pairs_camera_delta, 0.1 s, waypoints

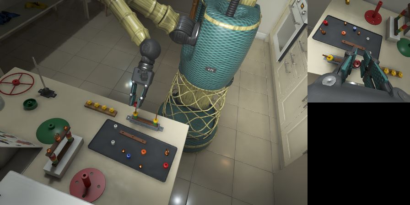R -77 -1 888, -28 93 23, -94 -31 13, 21. Base. Camera 818, 11 -65 -75

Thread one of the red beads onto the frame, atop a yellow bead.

position x=-1 y=+4 z=+4 grip=-21 | base forward=+0 left=+0 turn_left=+0.0
